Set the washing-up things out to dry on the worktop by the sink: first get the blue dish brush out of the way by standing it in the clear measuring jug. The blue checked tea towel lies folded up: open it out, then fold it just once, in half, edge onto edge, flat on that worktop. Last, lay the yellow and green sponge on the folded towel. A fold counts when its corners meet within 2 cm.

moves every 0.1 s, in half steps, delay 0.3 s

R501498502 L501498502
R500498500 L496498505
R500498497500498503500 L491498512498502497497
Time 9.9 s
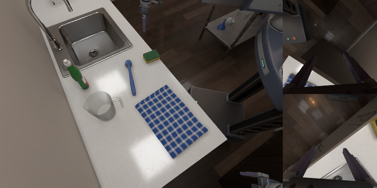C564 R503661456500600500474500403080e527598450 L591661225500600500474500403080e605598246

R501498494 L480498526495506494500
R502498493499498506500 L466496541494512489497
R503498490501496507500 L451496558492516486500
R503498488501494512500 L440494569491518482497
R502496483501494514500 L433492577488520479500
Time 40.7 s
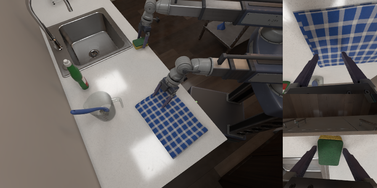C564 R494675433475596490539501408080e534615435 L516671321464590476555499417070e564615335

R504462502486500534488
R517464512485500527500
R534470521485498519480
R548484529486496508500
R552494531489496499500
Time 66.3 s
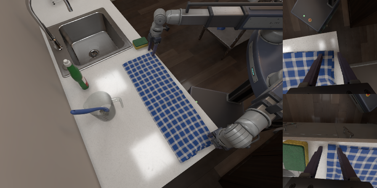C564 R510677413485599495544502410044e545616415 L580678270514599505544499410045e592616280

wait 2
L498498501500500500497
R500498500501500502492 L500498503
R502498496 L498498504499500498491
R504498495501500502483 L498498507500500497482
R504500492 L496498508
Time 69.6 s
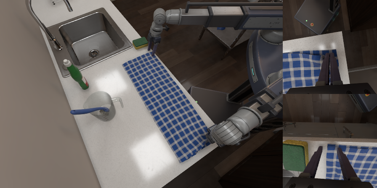C564 R510678413486599494544501410044e544616416 L578677274521597508543498410002e586616282

R502498499500500500492
R503498498
R504498495501500502485
R504498495
R504498492501500502492
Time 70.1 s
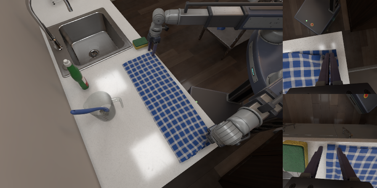C564 R511678413488599494544500410038e543616416 L578677274521597508543498410002e586616282

R505498491502500503500
R504496492505500506490
R504496492505500509490
R502496493505500509494
R504496492498500507495
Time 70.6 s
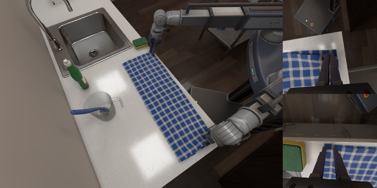C564 R512678411486599495544502410016e545616414 L578677274521597508543498410002e586616282

R504496492491500505500
R503494498490500503500
R503496500494500505500
R501496502
hold
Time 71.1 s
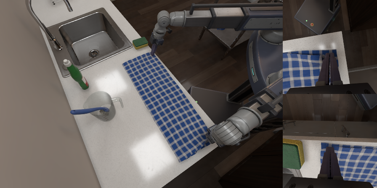C564 R512677409481598494543503410000e549616412 L578677274521597508543498410002e586616282

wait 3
R502498499
R502498496
R504498492
R505498491
R507498492
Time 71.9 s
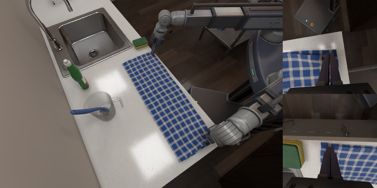C564 R512677409479597492543502410000e551616413 L578677274521597508543498410002e586616282

R504498495
R503498498
hold
hold
hold
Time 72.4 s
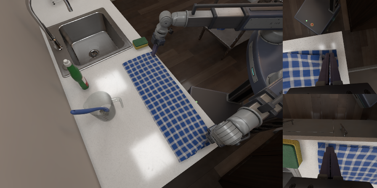C564 R513677407479597492543502410000e552616411 L578677274521597508543498410002e586616282

R498498501498502501500
R500496503498504504506
R500494503496510508500
R501490504494514512508
R499488506491522515500
R499486508491526515510
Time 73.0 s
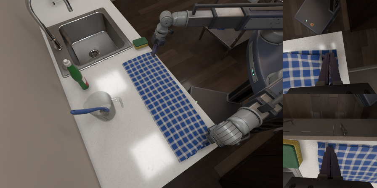C564 R513676407477597492542502409000e552616411 L578677274521597508543498410002e586616282

R497488512493532513500
R495490514493534511505
R495492514493536508500
R495494516496536505506
R496496518500536503500
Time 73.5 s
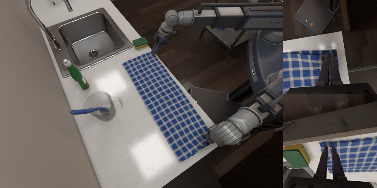C564 R513674408464593492521500402014e560616413 L578677274521597508543498410002e586616282

R495498516501534502504
R497498515503530500500
R497498512503526500500
R499498508502518499500
R499500506502510499500
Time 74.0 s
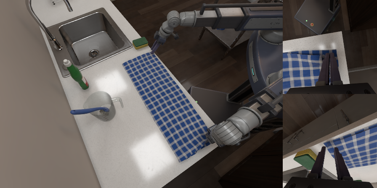C564 R512673412460592502490498400025e562616411 L578677274521597508543498410002e586616282

hold
R500498503
hold
hold
R501500502499500498500
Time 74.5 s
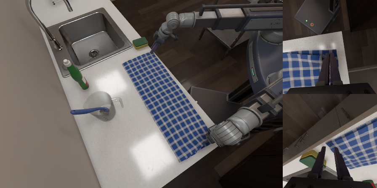C564 R511673414461592508479500402025e561616409 L578677274521597508543498410002e586616282

R501504502498500494500
R502508499499500488500
R502510499498500484500
R502512499495500481500
R501512502494500479497
R501510502495500481500
R501508502496500482500
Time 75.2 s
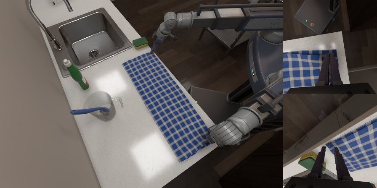C564 R511675413467594507479500402025e557616409 L578677274521597508543498410002e586616282

R500504500497500487500
R500502500498500491500
R501500502499500496500
hold
hold
